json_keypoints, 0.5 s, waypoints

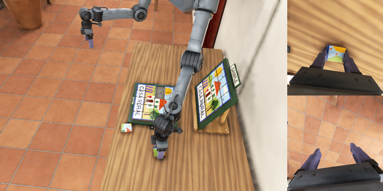R 539 -293 942, 0 0 -100, 0 100 0, 94. L 455 635 859, 0 0 -100, 30 95 0, 54. Base. Camera 817 1173 1873, -31 -64 -71, -91 41 3
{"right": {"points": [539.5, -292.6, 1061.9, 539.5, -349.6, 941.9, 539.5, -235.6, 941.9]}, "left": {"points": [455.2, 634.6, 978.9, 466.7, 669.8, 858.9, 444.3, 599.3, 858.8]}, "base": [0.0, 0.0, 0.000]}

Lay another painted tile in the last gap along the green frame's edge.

{"right": {"points": [539.5, -292.6, 1062.0, 539.5, -349.6, 942.0, 539.5, -235.6, 942.0]}, "left": {"points": [440.4, 605.1, 1012.9, 451.1, 635.7, 893.0, 430.6, 574.9, 892.8]}, "base": [0.1, -0.2, 0.000]}
